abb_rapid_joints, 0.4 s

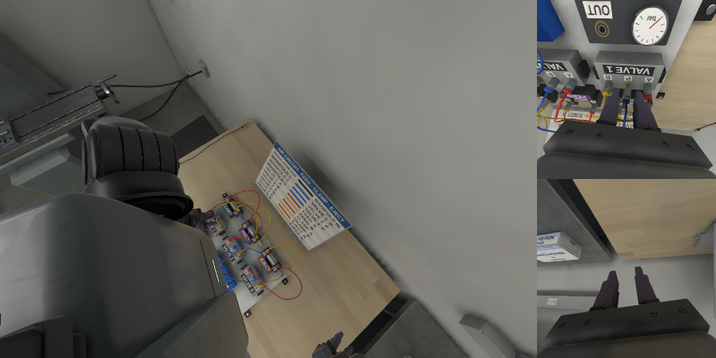R joints -49 22 -5 130 7 -37 4, 299 -276 216, 68 1 -73, -18 97 -16, 31. L joints -41 51 -70 106 60 -23 42, 2 279 88, 48 4 -88, -8 100 0, 26. Torso joints 738. Base. Head 68 69. Camera 181 52 965, 14 34 -93, 93 -37 0
T_ROB_R: MoveAbsJ [-49.1,22.4,-5.1,129.8,7.0,-37.5,4.2], vmax, fine, tool0;
T_ROB_R: g_MoveTo 30.6;
T_ROB_L: MoveAbsJ [-41.4,51.2,-70.4,106.3,60.5,-22.8,42.3], vmax, fine, tool0;
T_ROB_L: g_MoveTo 26.4;
Set_torso [738.0];
Set_base [0.0,0.0,0.0];
Set_head [68.0,68.8];

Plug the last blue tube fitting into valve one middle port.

T_ROB_L: MoveAbsJ [-41.3,51.3,-70.3,106.5,60.3,-23.4,41.9], vmax, fine, tool0;
T_ROB_L: g_MoveTo 0.4;
Set_base [0.1,0.1,0.0];
Set_head [67.9,68.8];
